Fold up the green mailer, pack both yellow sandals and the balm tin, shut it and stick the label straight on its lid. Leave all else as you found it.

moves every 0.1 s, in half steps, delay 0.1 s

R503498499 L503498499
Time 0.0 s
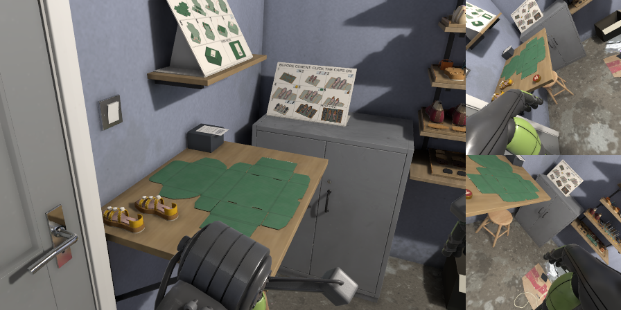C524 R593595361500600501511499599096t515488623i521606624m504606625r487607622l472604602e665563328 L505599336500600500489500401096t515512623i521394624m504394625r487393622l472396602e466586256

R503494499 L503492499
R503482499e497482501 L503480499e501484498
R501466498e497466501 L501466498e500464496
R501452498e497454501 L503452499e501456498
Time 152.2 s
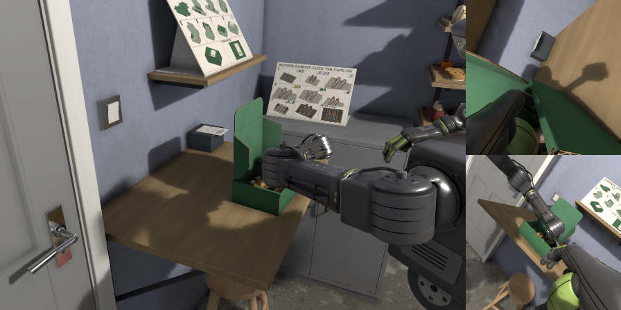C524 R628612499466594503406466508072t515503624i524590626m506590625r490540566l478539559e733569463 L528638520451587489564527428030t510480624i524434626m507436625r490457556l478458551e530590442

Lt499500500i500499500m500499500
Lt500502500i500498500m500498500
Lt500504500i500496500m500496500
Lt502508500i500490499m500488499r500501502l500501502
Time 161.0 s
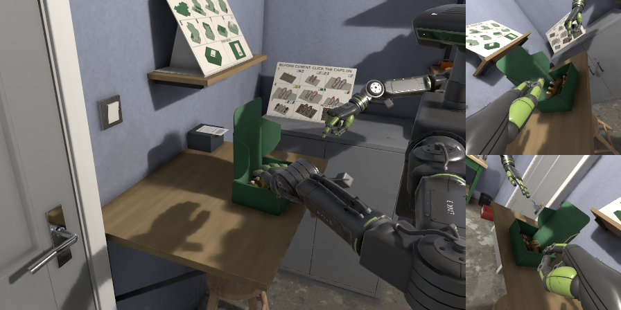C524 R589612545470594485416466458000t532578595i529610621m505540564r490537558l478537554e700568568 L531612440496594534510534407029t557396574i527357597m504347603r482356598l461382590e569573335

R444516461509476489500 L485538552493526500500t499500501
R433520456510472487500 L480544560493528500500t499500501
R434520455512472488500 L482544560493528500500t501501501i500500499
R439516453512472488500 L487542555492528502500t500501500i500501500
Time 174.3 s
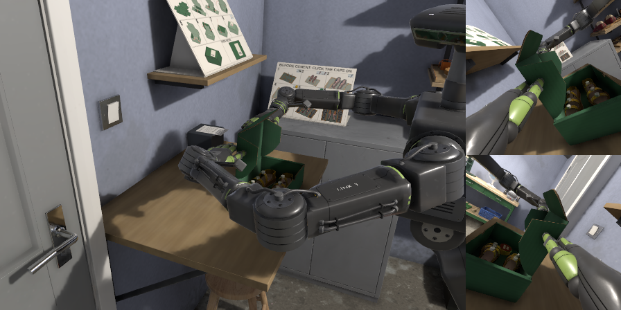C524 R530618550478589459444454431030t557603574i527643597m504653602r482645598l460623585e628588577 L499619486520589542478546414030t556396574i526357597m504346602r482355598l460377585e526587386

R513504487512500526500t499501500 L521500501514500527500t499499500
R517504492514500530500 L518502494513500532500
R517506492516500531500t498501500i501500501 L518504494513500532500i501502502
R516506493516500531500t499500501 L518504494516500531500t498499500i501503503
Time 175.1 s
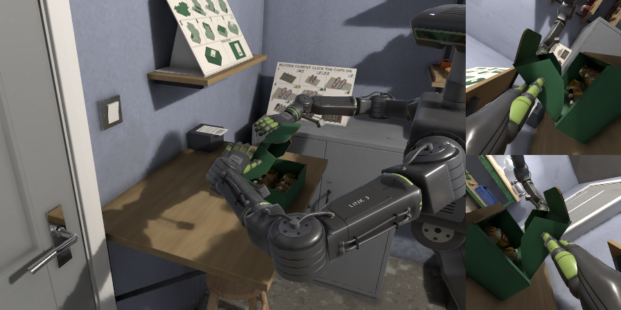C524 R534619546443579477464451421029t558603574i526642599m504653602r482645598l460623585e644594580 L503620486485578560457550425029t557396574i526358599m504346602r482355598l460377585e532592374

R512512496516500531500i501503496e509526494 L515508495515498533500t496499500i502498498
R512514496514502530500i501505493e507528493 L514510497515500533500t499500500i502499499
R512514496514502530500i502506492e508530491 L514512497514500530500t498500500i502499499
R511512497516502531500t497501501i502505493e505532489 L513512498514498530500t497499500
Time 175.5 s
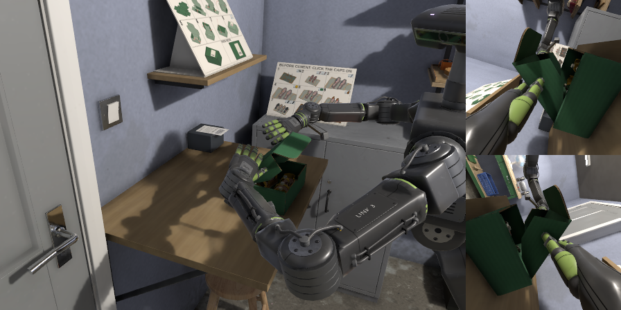C524 R535621545426566485475453415029t558603574i526641601m504653602r482645598l460623585e651598579 L505621485468565569446547430030t557397574i526356596m504346602r482355598l460377585e536596368

R511512497516500531500t496501501i502504493e501536487 L511512497515498533500t500500501
R509514496516500531500i501503493e501540484 L511514497515500533500
R510514499514502530500i501503494e499542483 L509514496513500529500t497499501
R512508515508502521500t496501500i501501495e501536484 L499510486509498520500t496499500i502501501
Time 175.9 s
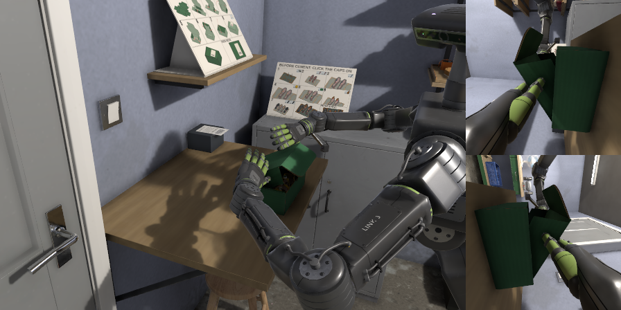C524 R536623544413549492486459410031t557603575i527644596m504653602r482645598l460623585e656605577 L506623484455548575436541435031t557397575i526356595m504346602r482355598l460377585e541604365

R518506525504500512500t495501500e499530486 L492508474506498513500t497499500
R518508525508500517500t495501499i500499501e499540478 L492510474507500519500
R516512517511502523500t499500500i499499503e498550473 L497512482511500523500i502501501
R508504510501502506500t502500500i499499504 L500504493503500507500t501500500
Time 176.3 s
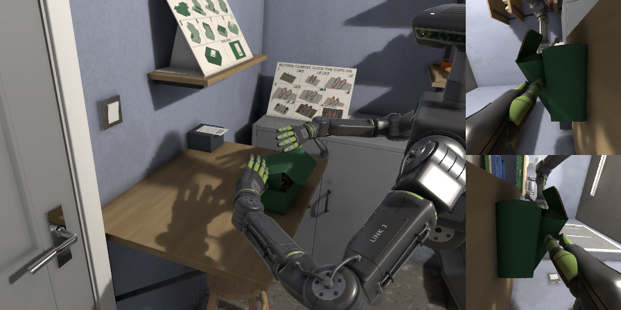C524 R539624549407537494491464407029t552604575i528644593m504653602r482645598l460623585e661612573 L505624480449537578431537437029t554396575i526356596m504346602r482355598l460377585e546610362

R501492506489500479500t501500500i499499503 L497492501490500482500
R497486505485500467500t502500500 L495484504483502471500i502501501
R497488505483500466500 L494486506482502468500t501500500
R499488506483500466500t502500500 L496486507482500468500t501500500i501501502
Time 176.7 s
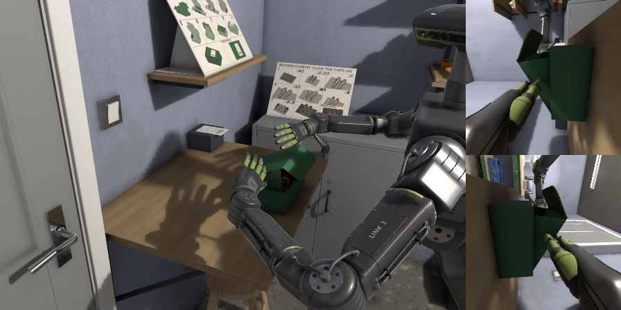C524 R538623549413549492485459410029t554604575i527643597m504653602r482645598l460623585e659611574 L504623480455548575436541435029t555396575i528357597m504346602r482355598l460377585e545607362

R500482512484500469500 L497486505482500468500t501500500
R511464535491500480500t501500500 L497484501479498473500i500500501
R525446555495502492500 L497484498475496475500t502501500i500500499
R530448535492510490500t499500500e503460514 L496484495474496477500t501500500i499499499
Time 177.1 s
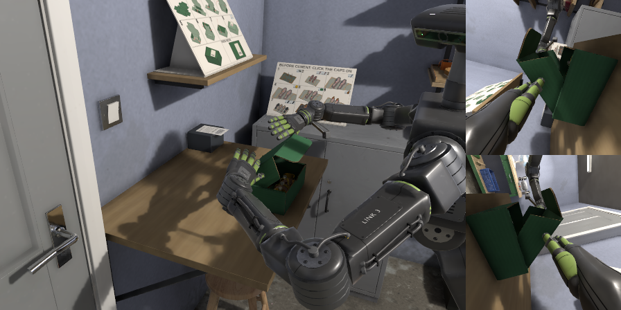C524 R539617554423563487477454414029t556604575i527643597m504653602r482645598l460623585e656603578 L502621479467567566447544428030t557396574i528357598m504346602r482355598l460377585e539598365

R530462497488518481500t501500500e510456513 L496486495473496479500t499500500i499498497
R530468478486522477500t499500500 L496486495473496479500t498499500i499498498
R529470476484524476500 L493486496474494477500t500500499i500498497
R528470477483524478500t499500500 L493488496474494477500t499499500
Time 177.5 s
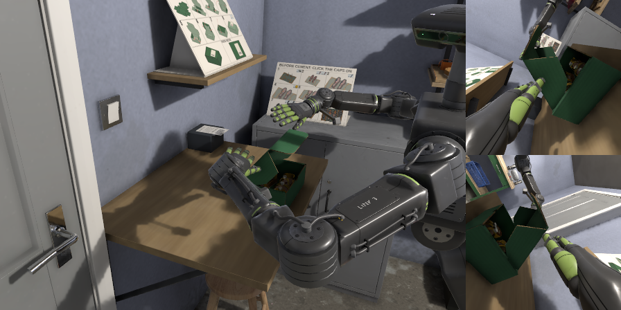C524 R545609554431572491459451423029t556604575i527643597m504653602r482645598l460623585e662593580 L501619477478584550456537418030t557396574i527357598m504346602r482355598l460377585e534590368

R530470478484524476500 L493488496471494478500t501500500
R531470477484524476500 L493488496471496478500t499500500i500501501
R530468478484524476500 L493488496473496479500
R530470478484524476500 L493490496473494479500t497499500
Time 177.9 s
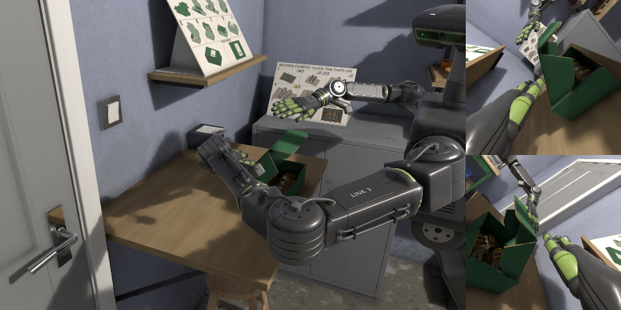C524 R551602549443582494438452438030t555604575i527643597m504653602r482645598l460623585e668584581 L499617475492595531465527410030t557397574i527356596m504346602r482355598l460377585e530584374

R528470477484524476500 L492494498475494480500t494498500
R528470477482524475500 L483516508481496486500t496498500
R529470480482524475500 L470542522491498492500t501500500
R529470480484524476500 L461562533497500498500t503501500e484522568
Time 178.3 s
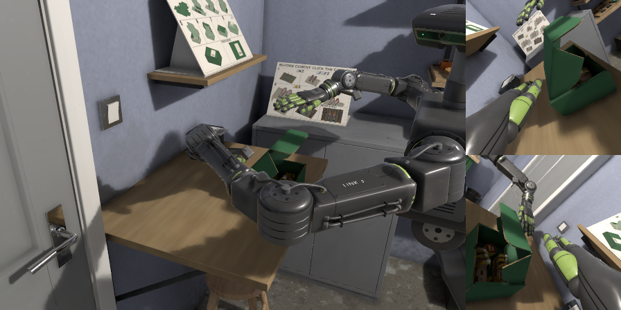C524 R557596544457590493420458456030t555604575i527643597m504653602r482645598l460623585e670578581 L495619475504599516471516406028t553395574i527357597m504346602r482355598l460377585e526581383

R526472481485522479500 L463576534t501501500
R519482488490514487500 L484584523499500502500t501501500
L504586509
L508554502t501500500
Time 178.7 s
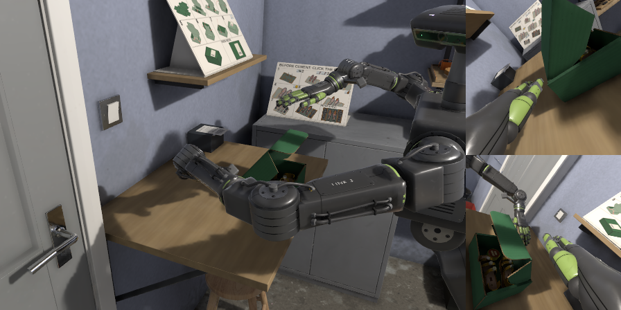C524 R561591540467594490411466471030t555604575i527643597m504653602r482645598l460623585e669576581 L488636481505599515471516406029t555396574i527357597m504346602r482355598l460377585e524587394

L508518502
Lt501500500
Lt499500500
hold
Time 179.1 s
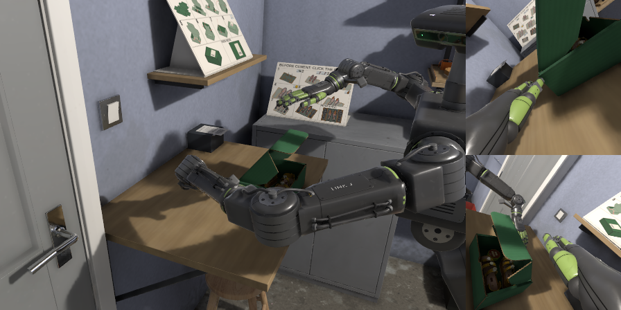C524 R561591540467594489411466470030t555604575i527643597m504653602r482645598l460623585e669576581 L489640481505599515471516406029t556396574i527357597m504346602r482355598l460377585e525591394

hold
L506498499
R506498501 L504498498t499499500
Lt500500501
hold
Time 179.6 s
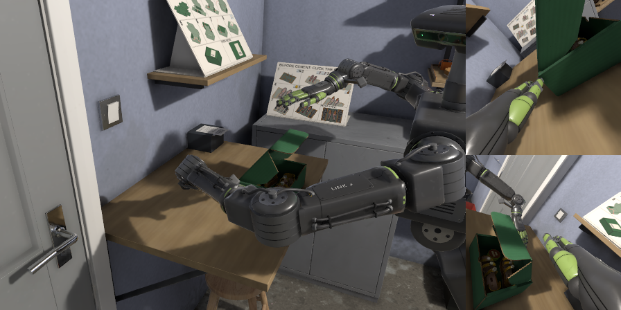C524 R561591540467594489411466470030t555604575i527643597m504653602r482645598l460623585e669576581 L489640481505599515471516406029t555396574i527357597m504346602r482355598l460377585e525591394

Lt501500500
Lt500500499
Rt504498501i500499502
Rt519481511i499492509m501494506r500491508l501498502 Lt497499500
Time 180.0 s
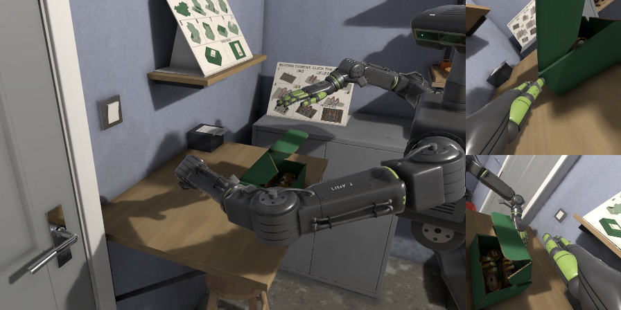C524 R561591540467594489411466470030t555604575i527643597m504653602r482645598l460623585e669576581 L489640481504599515471516406030t557397574i527357597m504346602r482355598l460377585e525591394

Rt522453530i499482517m501480516r502456523l502482513 Lt494498501
Rt501424544i497467524m502466520r506411507l511440515 Lt496498501
Rt458409541i498474518m501464516r507407464l517421486 Lt501500500
Rt445426524m501475509r506439451l515437462 Lt501500500
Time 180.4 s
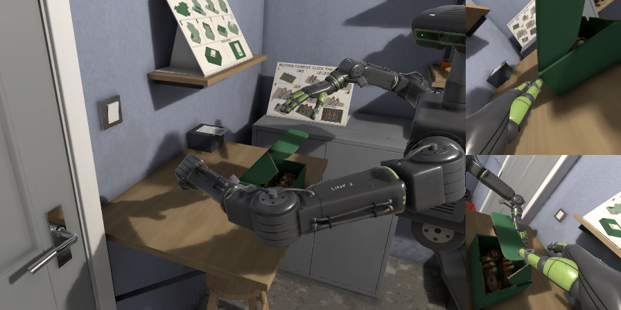C524 R561591540467594489411466470060t573549610i525620617m506628620r486578618l467585603e669576581 L489640481504599515471516406028t553395575i527357597m504346602r482355598l460377585e525591394

Rt453455505i499491504m500485503l512473463 Lt505502500
Rt477479497i500495502r501498489 Lt501500500
Rt489492498r500500494l502500494
R496498488499506494500t495513500i500488501m500487500r500501495l501501495 L510498499t501500500
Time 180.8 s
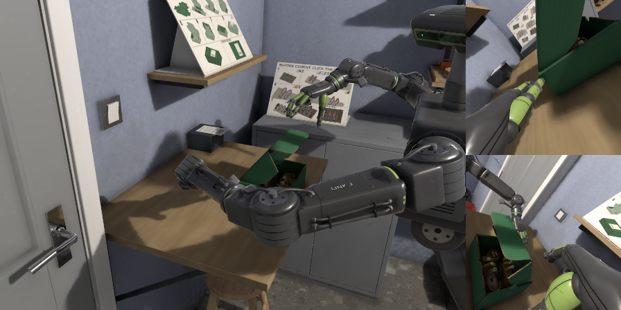C524 R561591540467594489411466470096t519489624i524606624m506607625r490539571l479538564e669576581 L489640481504599515471516406030t556396575i527357597m504346602r482355598l460377585e525591394

R479494466499518486500i500488501 L519498495500498500500t501500500
R469492448503526480500t499514500i500487500m500488500 L535502496
R465488443504530479500t499500500i500499500m500499500e360468499 L549506500500498500500t501500500
R465488443502530478500t500510500i500494500m500493500r500500499l500500499e357456485 L550504503t501500500
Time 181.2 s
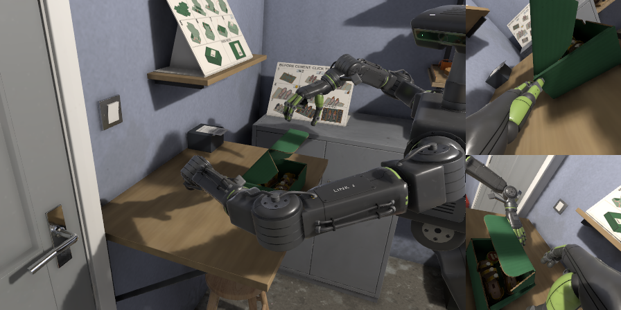C524 R556590532477597494404476483074t515504624i524592625m506594625r490540566l479539559e656574583 L493641480504599515472516405030t556396574i527357597m504346602r482355598l460377585e526591391

R465488446501530479500t500503500m500495500r499500500l500499500
R467490447501530479500i500495500 L512500503t501500500
R465490446501528479500t500503500i500498500m500498500l500500501 Lt500500499
R464490445502528478500t500499500m500498500 Lt499500500
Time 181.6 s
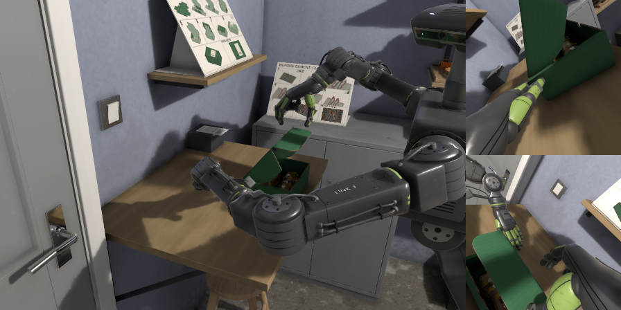C524 R548587520492600498400492505066t515507624i524588625m506589625r490540566l479539559e631564578 L498641481505599515473516405030t558397574i527357597m504346602r482355598l460377585e526591388

R465490443502528478500 Lt499500500
R466496437501522484500 Lt498499500
R463508426501514491500 Lt497499500
R460516419t500499500e414488422 Lt499499500
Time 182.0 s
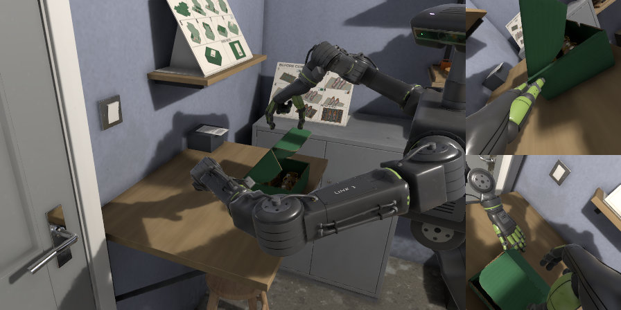C524 R540586507506600498403506523065t515507624i524588625m506587625r490540566l479539560e609556566 L498642481505599515473516405030t556396574i527357597m504346602r482355598l460377585e526591388

R461522415e421496419 Lt501500500
R470526435e439506435 Lt500500501
R486532470 Lt499500500
R499538497500500504500 Lt501501500
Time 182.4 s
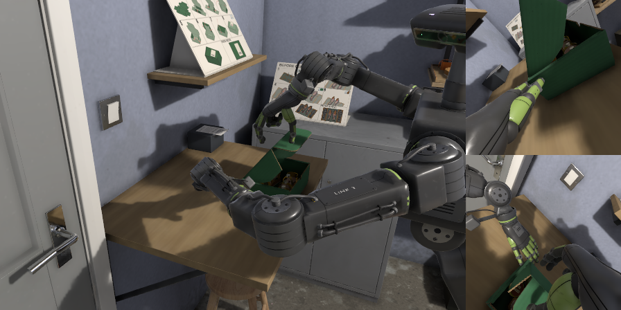C524 R531591491507600499403507524066t515507624i524588625m506587625r490540566l479539560e596554552 L498642480505599515473516405030t556396575i527357597m504346602r482355598l460377585e526591388

R506544506502500513500 Lt500500499
R507544504505500522500
R506542501507500528500 Lt501500500
R506534501506500532500 Lt502500500
